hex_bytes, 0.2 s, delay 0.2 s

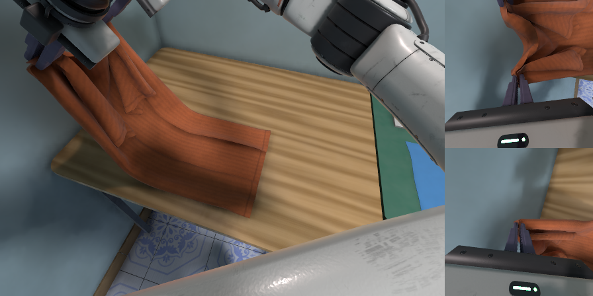R -262 203 507, -77 59 24, 56 81 -18, 7. L -316 202 337, -77 59 25, 56 81 -19, 7. Base. Head -14 54. Camera 1317, 0 81 58, 100 0 0

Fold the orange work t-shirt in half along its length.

8158247C47E18067F9F297EF8237C07E17EE7EAF28800800800800800
